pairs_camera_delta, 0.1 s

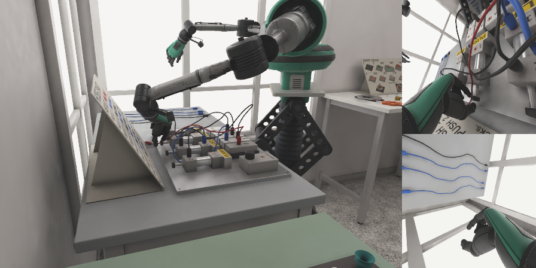R -149 -406 1554, -17 39 90, -66 64 -40, 15, tips 15 26 124, 15 68 125, 6 44 74, -10 40 66, -21 39 59. L -154 30 992, -24 85 47, -54 29 -79, 5, tips 15 -33 124, 15 -62 125, 6 -44 74, -10 -40 66, -21 -39 60. Base. Camera 365, 0 -95 -31

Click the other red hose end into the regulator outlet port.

R: position x=+0 y=+0 z=+0 grip=+1 thumb thumb_x=+0 thumb_y=+0 thumb_z=+0 index index_x=+0 index_y=+0 index_z=+0 middle middle_x=+0 middle_y=+0 middle_z=+0 ring ring_x=+0 ring_y=+0 ring_z=+0 little little_x=+0 little_y=+0 little_z=+0 | L: position x=+0 y=+2 z=+1 rotation rx=-0.1 ry=+0.0 rz=+0.0 grip=-5 thumb thumb_x=+0 thumb_y=-3 thumb_z=+0 index index_x=+1 index_y=+5 index_z=+0 middle middle_x=+0 middle_y=+0 middle_z=-1 ring ring_x=+0 ring_y=+0 ring_z=+0 little little_x=+0 little_y=+0 little_z=+0 | base forward=+0 left=+0 turn_left=+0.0
